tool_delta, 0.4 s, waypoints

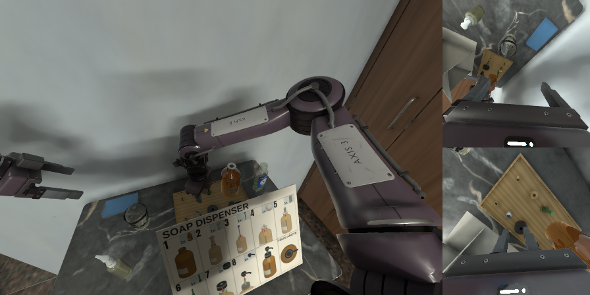R -77 518 346, 0 100 0, 35 0 94, 31. L -421 340 270, 40 82 41, -72 0 69, 110. Base. Camera 651, 0 62 78, 100 0 0

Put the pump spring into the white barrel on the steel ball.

R512476554500500496500 L500500500 B500500500
